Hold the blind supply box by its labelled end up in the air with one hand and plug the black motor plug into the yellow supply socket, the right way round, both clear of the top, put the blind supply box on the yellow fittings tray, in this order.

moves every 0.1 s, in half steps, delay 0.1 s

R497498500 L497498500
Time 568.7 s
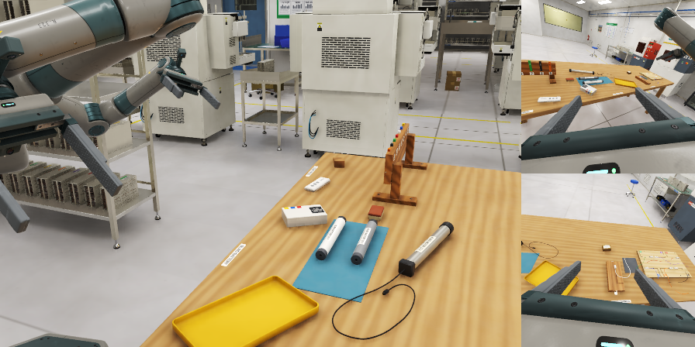C520 R436560388565562456446497416128e455499469 L449572614548525416424463446128e343598670

R503500505504502498500 L498498499501500498500
R517504511512508494500 L504498495504500498500
R534512522522514492500 L509498492505498497500
R550518530530520488496 L513500490508498496496
R560522541537524486500 L519500487511498493500
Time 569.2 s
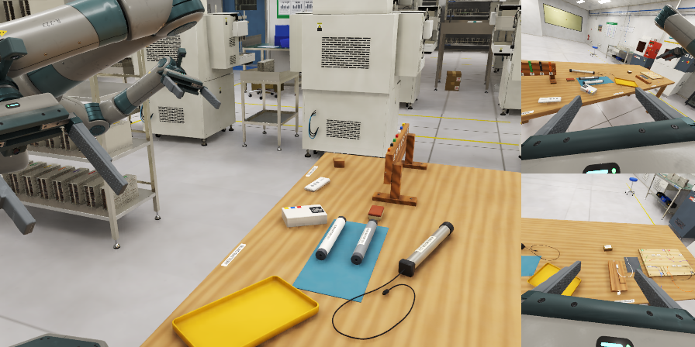C520 R439561389564563457442504419128e456499474 L450572613548526416424464445127e344598670

R565524547541526484500 L523500485513498493500
R565524550541528484500 L528498481515498491500
R564526554543530486496e495484589 L530500478515496491495
R562526558543530486500 L533500475518496491500
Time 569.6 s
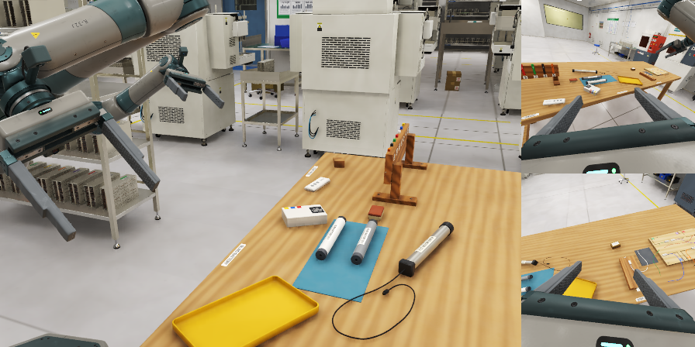C520 R449565396564567462433525431120e456497486 L454572610550529419424471442119e348596669

R561526562544530487500 L534500476518498491500
R559526563543530488500 L536498475519498489500
R558526565543530488497 L537500473519498489496
R556526568542532490500e484488580 L538498472519498489500
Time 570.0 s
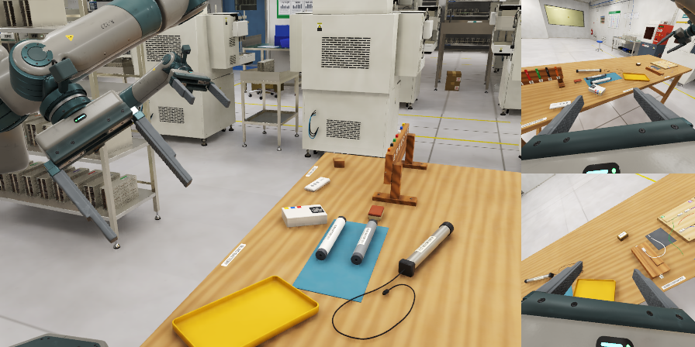C520 R459570405563571468425544450117e455494498 L460572607553534422423480439115e353593667

R553528571542532490500e481486577 L539500475519498492497
R550528574542532490500e480484576 L537500473519498492500
R549528576542532490497e479486570 L537498473519498492500
R548528577542534493500e476486571 L538500472519498492500
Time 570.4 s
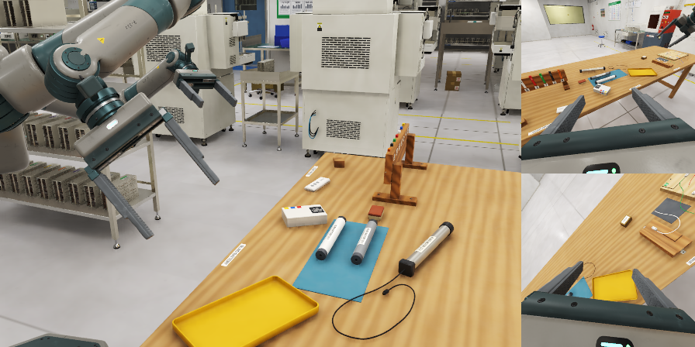C520 R468575416562574473422557475114e452492508 L466573602555540426423490437112e358589665

R547528579542534493500 L540498473519498492496
R544528582541534494500 L541500471520498491500
R543528584541534494497 L540500473520498491497
R542528585541534494500 L540500470520498491500
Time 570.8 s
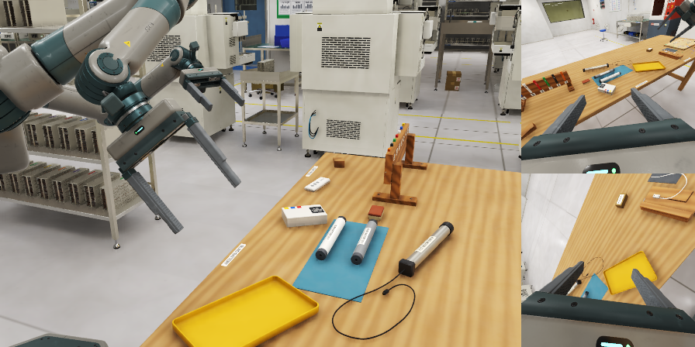C520 R475579428560577478422562503111e448490518 L473573598557545431423500436105e364586662

R542528585542534496500e472482554 L538502472519500492500
R540528587541536497500e469482547 L538502472519500492500
R538528587541536497496e469480544 L538502472521500494496
R536528589540536499500 L538502472521500494500
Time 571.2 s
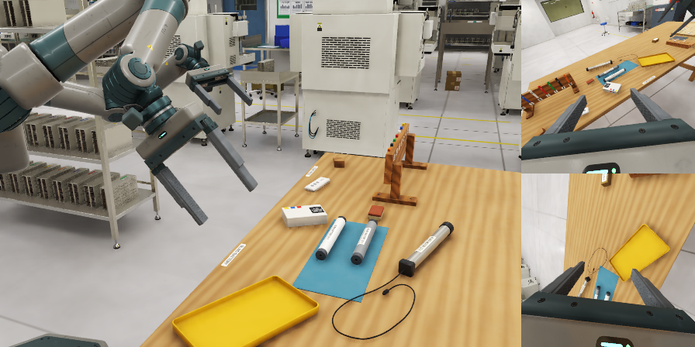C520 R482584441558580484426560531107e444487525 L479574594559549436423510437101e369582659

R535528590540536499500 L540502473521500494500
R534528589540536499500 L540504473521500494500
R532530590538536500497 L540504473521500494495
R531530589540536501500e476484524 L537504473521500494500
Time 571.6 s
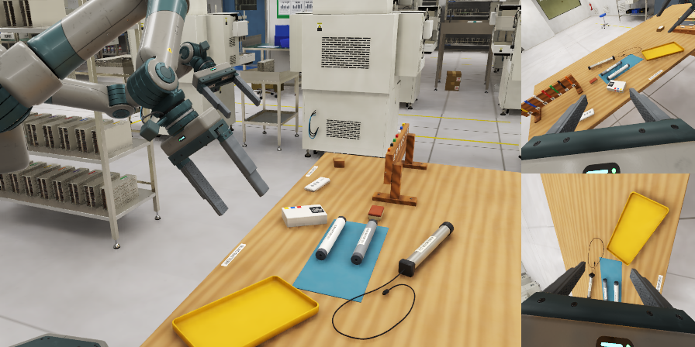C520 R488589455557582490436552556104e440486531 L486574589561554442424519438096e375577654

R529528591539538503500e476484517 L537506473519500495500
R528528589539538503500e479482514 L536506475519500495500
R527528591539538503497e483484512 L536508475519500495496
R527528591539538503500e487488507 L536508475521502494500
